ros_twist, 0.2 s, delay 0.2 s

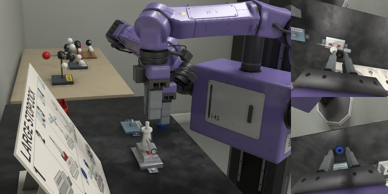R 293 -150 35, 0 0 -100, 47 88 0, 38. L 481 -14 142, 0 1 -100, 48 88 1, 23. Base. Camera 1044 522 444, -67 -67 -32, -71 70 3

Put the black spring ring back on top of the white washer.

right_twist: {linear: {x: 0.000, y: 0.000, z: 0.000}, angular: {x: 0.00, y: 0.00, z: 0.00}}
right_gripper: {position: 0.038}
left_twist: {linear: {x: 0.003, y: -0.002, z: -0.005}, angular: {x: 0.00, y: 0.00, z: 0.00}}
left_gripper: {position: 0.017}
cmd_vel: {linear: {x: 0.000, y: 0.000}, angular: {z: 0.00}}
